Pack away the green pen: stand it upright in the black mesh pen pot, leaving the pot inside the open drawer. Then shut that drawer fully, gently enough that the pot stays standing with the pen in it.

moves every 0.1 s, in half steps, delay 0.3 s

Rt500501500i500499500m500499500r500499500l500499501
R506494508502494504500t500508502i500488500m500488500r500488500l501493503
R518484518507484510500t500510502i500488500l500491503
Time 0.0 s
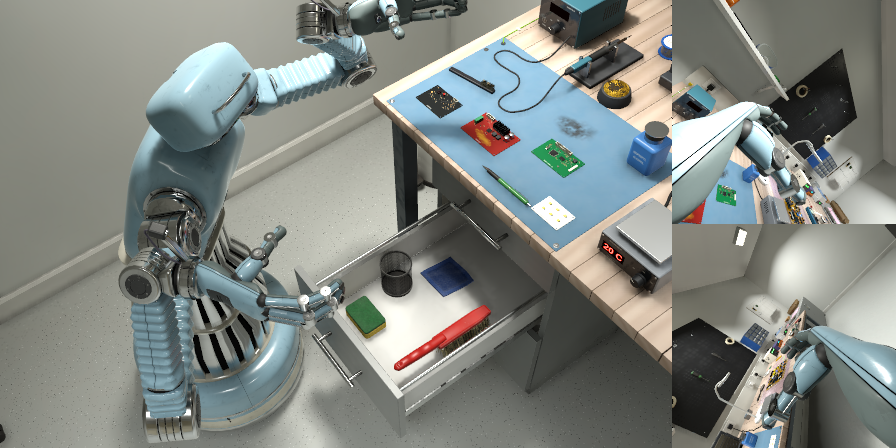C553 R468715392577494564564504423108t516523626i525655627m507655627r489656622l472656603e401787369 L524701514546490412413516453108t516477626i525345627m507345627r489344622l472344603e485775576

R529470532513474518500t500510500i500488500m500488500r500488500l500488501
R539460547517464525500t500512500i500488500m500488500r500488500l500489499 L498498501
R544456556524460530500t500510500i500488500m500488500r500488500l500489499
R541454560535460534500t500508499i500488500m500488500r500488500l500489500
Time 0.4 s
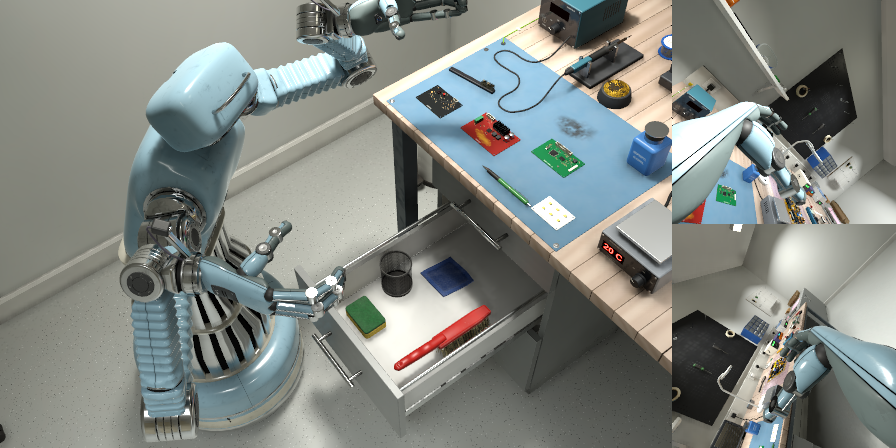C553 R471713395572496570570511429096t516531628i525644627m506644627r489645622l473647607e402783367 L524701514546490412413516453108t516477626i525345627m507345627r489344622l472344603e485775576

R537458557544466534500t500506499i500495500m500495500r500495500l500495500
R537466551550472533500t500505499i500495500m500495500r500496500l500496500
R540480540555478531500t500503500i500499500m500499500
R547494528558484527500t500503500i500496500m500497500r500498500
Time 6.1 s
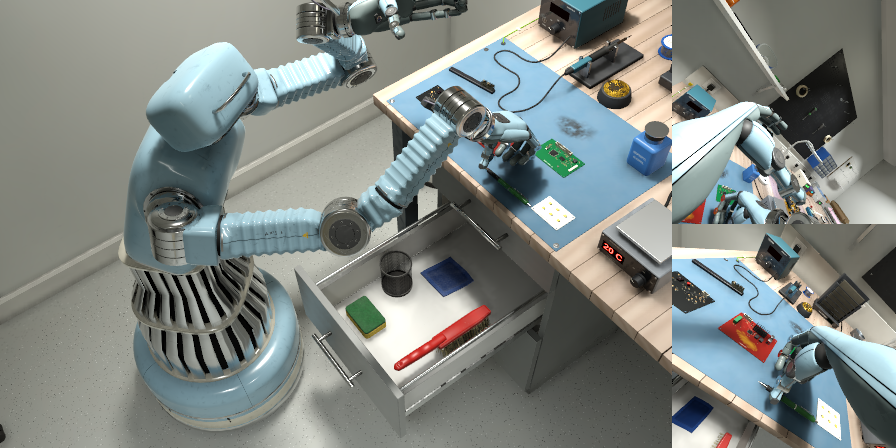C553 R557774492485598490581518555034t516553628i526602625m507605625r487603620l470607610e479761443 L524701514546490412413516453108t516477626i525345627m507345627r489344622l472344603e485775576

Rm500493499r500492496l502492498
Rm500496500r500496498l501496499
R499502498m500497500r501496498l501496499
R498506496r501496498l501496499
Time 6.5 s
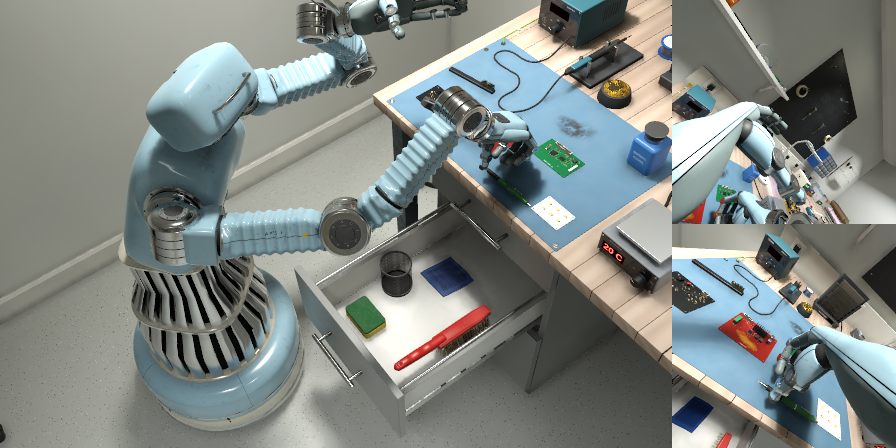C553 R557774492485598490581518555022t516555629i524592623m506595623r488591615l473596608e479761443 L524701514546490412413516453108t516477626i525345627m507345627r489344622l472344603e485775576

R498508496r500496498
R498506496r500496497l501496498
R498506496r500496497l501496498
R498506496r500496497l501496498
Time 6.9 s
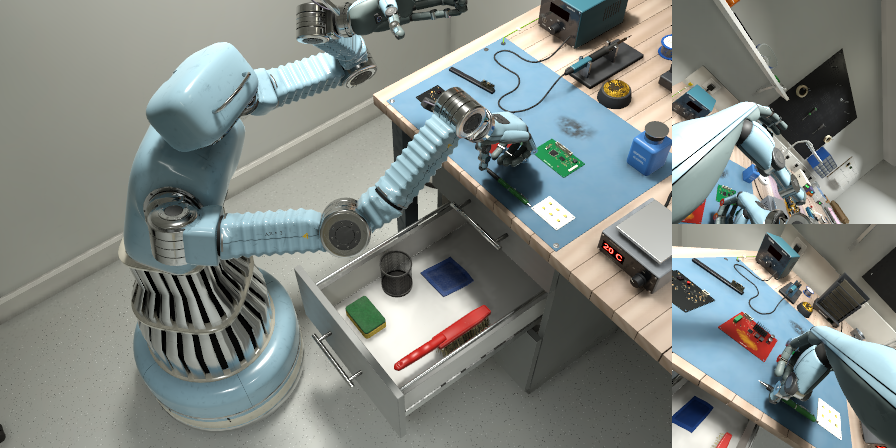C553 R557774492485598490581518555021t516553628i524590623m506590623r488585612l475590606e479761443 L524701514546490412413516453108t516477626i525345627m507345627r489344622l472344603e485775576

R499508498r500496497l502496498
R500510500r500496497l502497498
R498512501r500497497l501496498
R498510501r500497497l501496498
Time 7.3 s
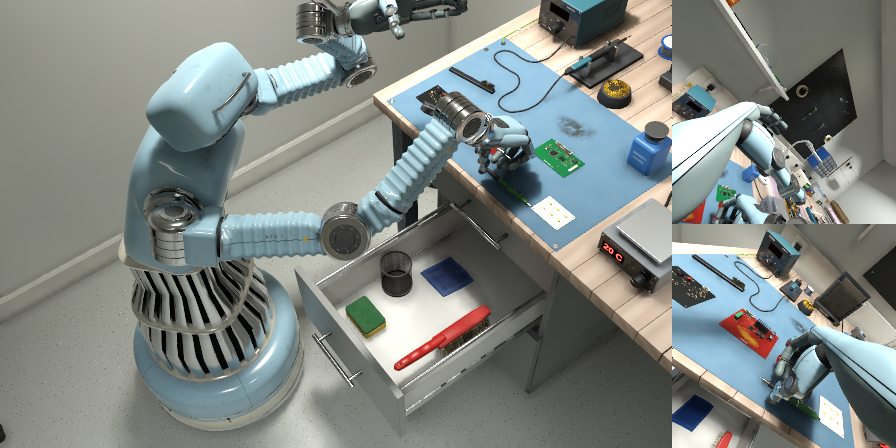C553 R556776491485598490581518555021t516553628i524590623m506590623r489580608l475585604e479763442 L524701514546490412413516453108t516477626i525345627m507345627r489344622l472344603e485775576

R497510499r500497497l501497498
R499510498r500497497l502497498
R500510500r500497497l502497498
R500510500r500497497l502497498
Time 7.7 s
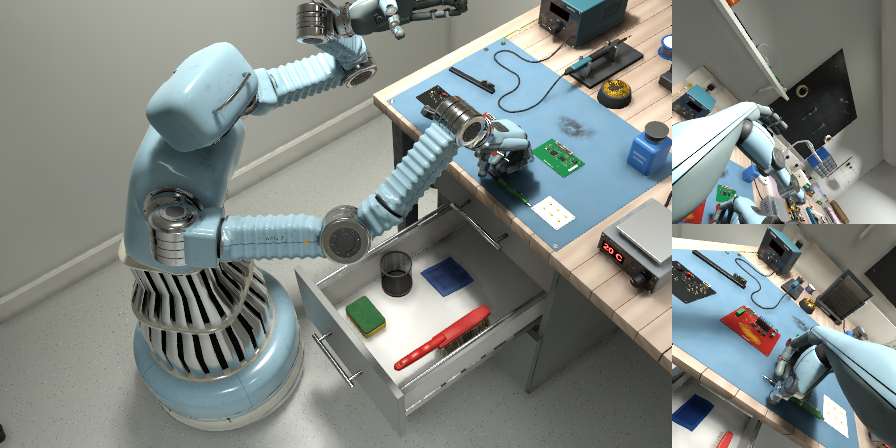C553 R557779491485598490581518555021t516553628i524590623m506590623r488576604l476580601e479765442 L524701514546490412413516453108t516477626i525345627m507345627r489344622l472344603e485775576

R498510501r500497497l502497498
R497512499r500497497l502498498
R500498500r500497497
R499498498r501497497l502500498
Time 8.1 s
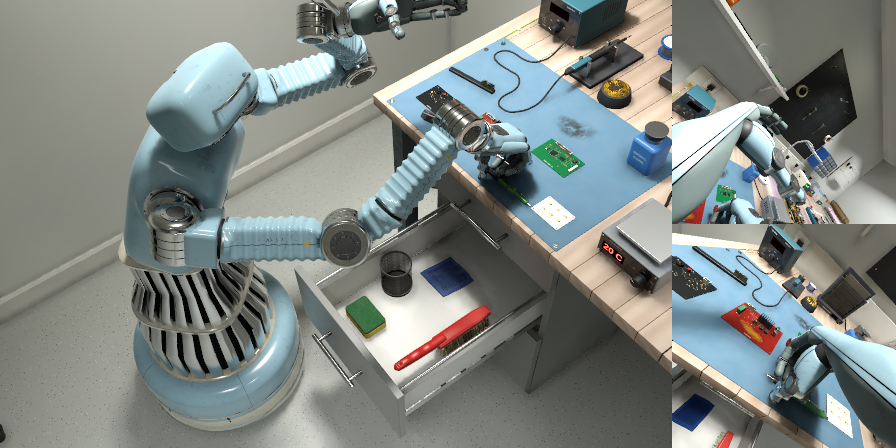C553 R557781491485598490581518555021t516553628i524590623m506590623r488572601l477576599e479767441 L524701514546490412413516453108t516477626i525345627m507345627r489344622l472344603e485775576

Rm500501501r501497497
Rr501497497
Rr500497497l503500498
R500500500m500499499r500498497
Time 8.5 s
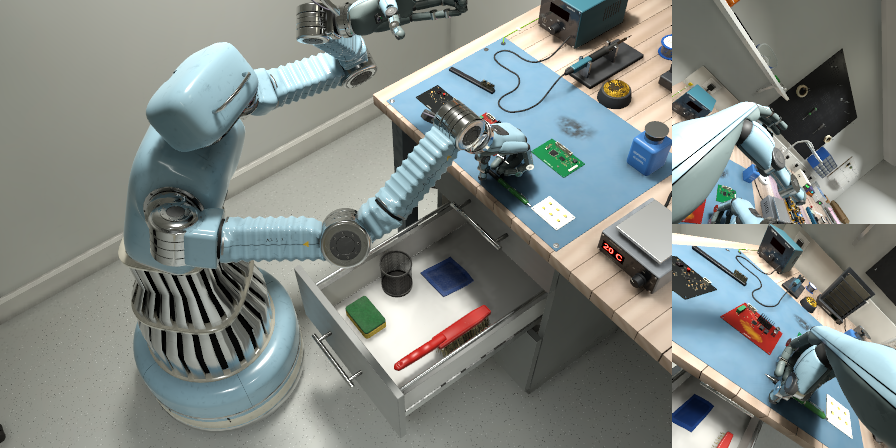C553 R557781491485598490581518555021t516553628i524590623m506590623r489569597l476574598e479767441 L524701514546490412413516453108t516477626i525345627m507345627r489344622l472344603e485775576

Rt500501503r500498497l503500498
Rt500503501m500498499r500498497
Rt500503500r500498497l503500498
Rt500503500r500498497
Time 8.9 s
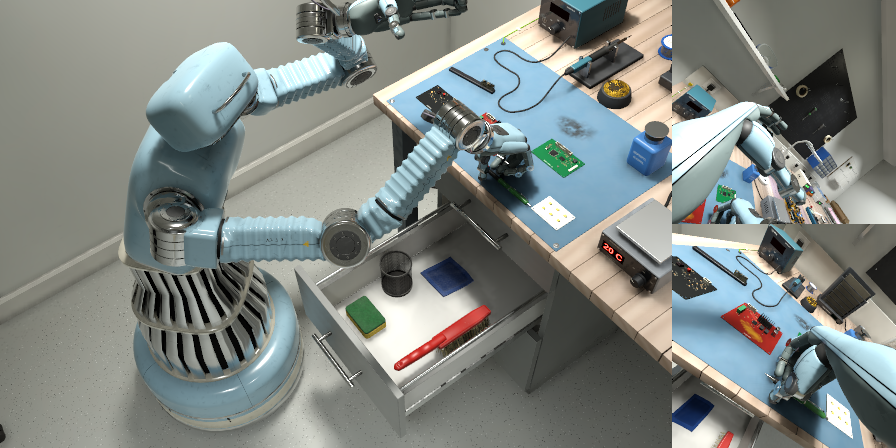C553 R557781491485598490581518555021t516553628i524590623m506590623r489566593l476574596e479767441 L524701514546490412413516453108t516477626i525345627m507345627r489344622l472344603e485775576

Rt501503500r500498498l503500498
Rt501503500m500501500r500498498l503500498
Rt501503500m500502501r500498499
Rt500503500m500503501r500498499l503500498
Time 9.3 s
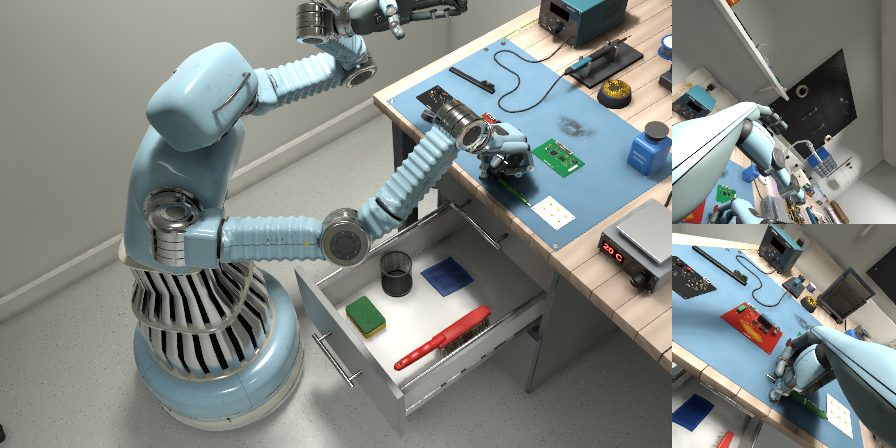C553 R557781491485598490581518555017t516555630i524590623m506589622r489565590l476573595e479766441 L524701514546490412413516453108t516477626i525345627m507345627r489344622l472344603e485775576

Rt500506500m500503502
Rt501508499m500503502l503500498
Rt501509499m500502501
Rt501509499m499500500l503500498
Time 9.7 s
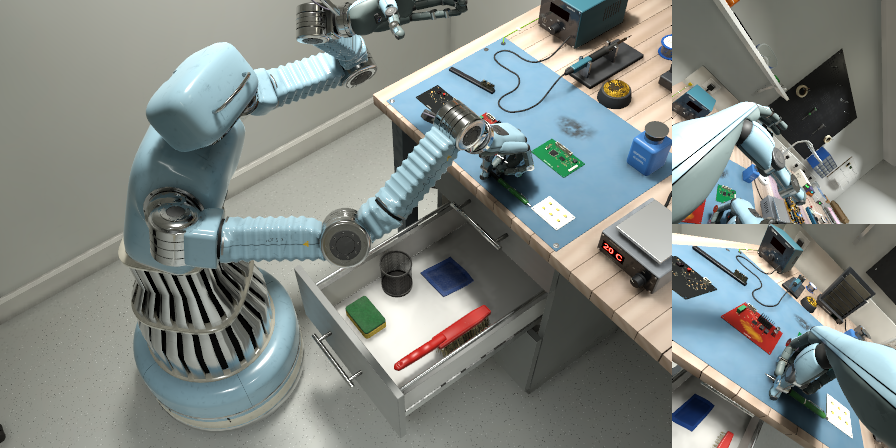C553 R557781491485598490581518555014t517559630i524590623m506590623r489563588l476573594e479766441 L524701514546490412413516453108t516477626i525345627m507345627r489344622l472344603e485775576

Rt501508499m500498499
Rt501509498m500497498
Rt501509498i500498499m500496497
Rt501509498i499497499
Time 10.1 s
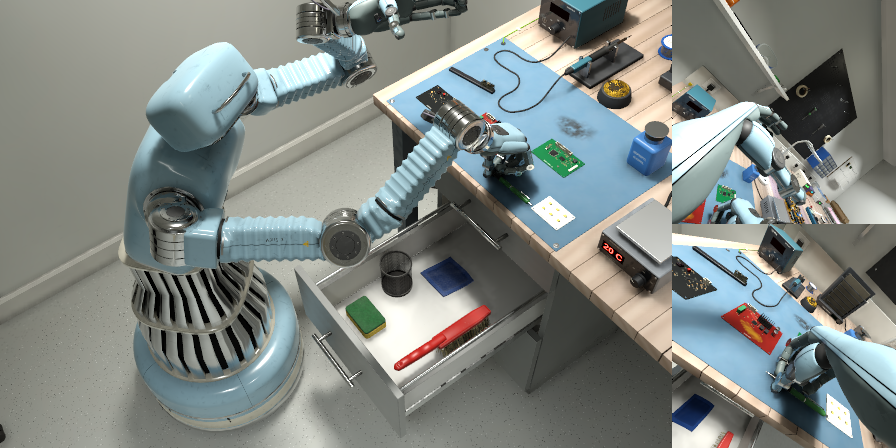C553 R557781491485598490581518555005t518569629i524590623m506592624r489563588l476573593e479766441 L524701514546490412413516453108t516477626i525345627m507345627r489344622l472344603e485775576

Ri499496498m500495498
Rm500496499
hold
R498500501
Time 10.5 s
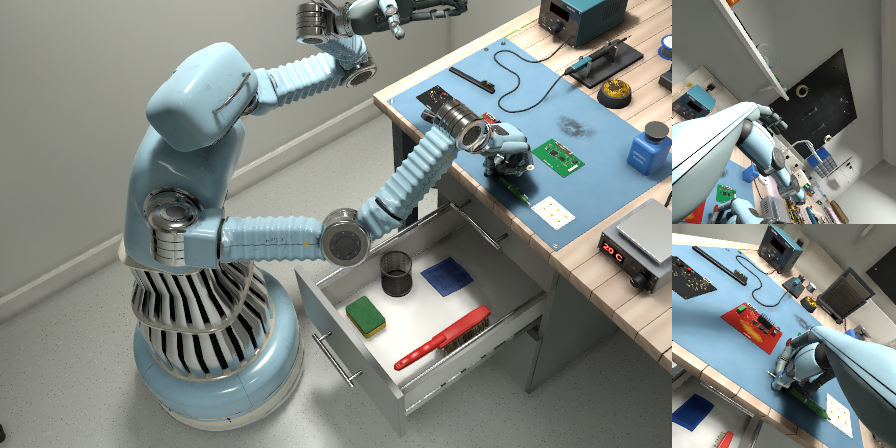C553 R557781491485598490581518555004t518571629i524591623m506592623r489563588l476573593e479766441 L524701514546490412413516453108t516477626i525345627m507345627r489344622l472344603e485775576

hold
hold
R494482496503502496500
R486462489506502495500
R471442481513502494500
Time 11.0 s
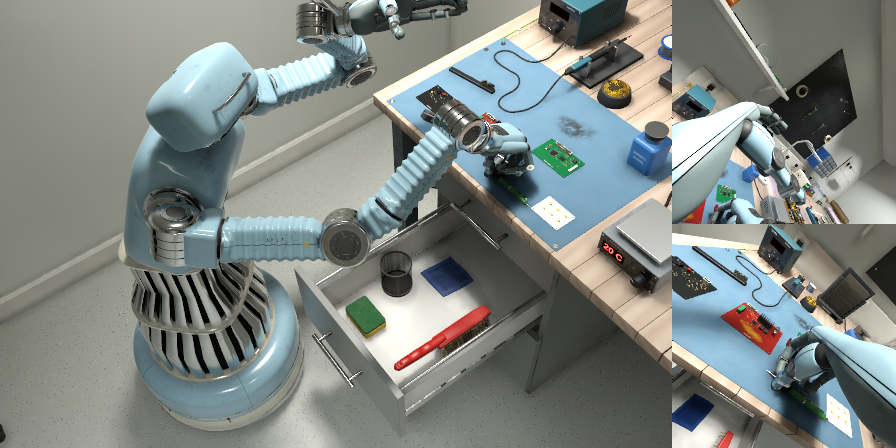C553 R557781491485598490581518555004t519571629i524591623m506592624r489563588l476573593e479766441 L524701514546490412413516453108t516477626i525345627m507345627r489344622l472344603e485775576

R455436473521500494500
R441454467530498496500
R429480461535496503500
R424510460535494507500
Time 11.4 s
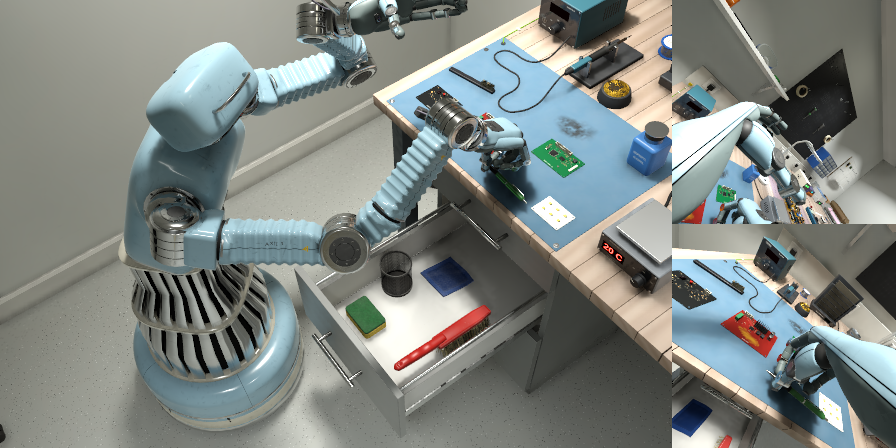C553 R553773489489599495583512555004t519572629i524591623m506592624r489563588l476573593e479768438 L524701514546490412413516453108t516477626i525345627m507345627r489344622l472344603e485775576

R423532462536492509500
R424556469536494513500
R427572478535494516500
R434584493532494520500
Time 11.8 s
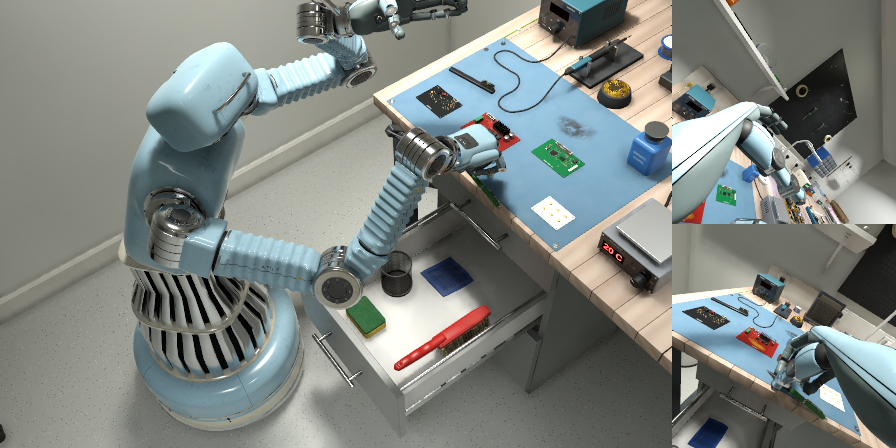C553 R539768483489598519581498558004t519572629i524591623m506592624r489563588l476573593e474782427 L524701514545490412413516453108t516477626i525345627m507345627r489344622l472344603e485775576

R441590507530496521500
R448596521527498522500
R455596531526498525500
R460594540526500525500e427566519
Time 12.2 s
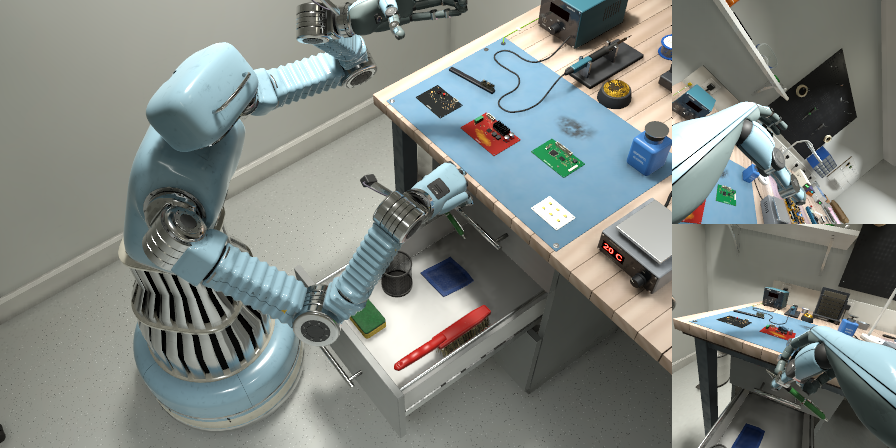C553 R523782479479588543580491560004t519572629i524591623m506592624r489563588l476573593e461805422 L524701514546490412413517453108t516477626i525345627m507345627r489344622l472344603e485775576

R465594546524502526500e427554505
R468592552524502526500e431544501
R471592555522504527500e436536501
R471592555522504527500e441530503
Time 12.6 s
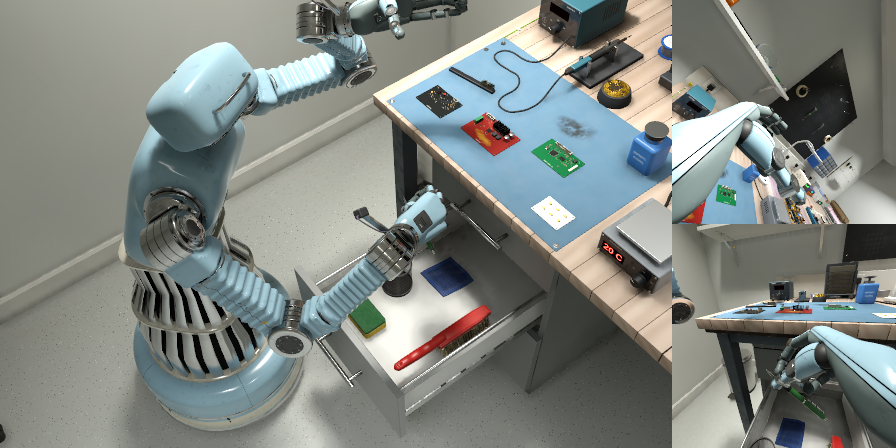C553 R512802486465572559581492558004t519572629i524591623m506592624r489563588l476573593e444823427 L524701514546490412413516453108t516477626i525345627m507345627r489344622l472344603e485775576

R473592554522506527500e447526506
R480592550522506527500e457520504
R487586542521506523500e468514512
R499570525514506515500e483508511
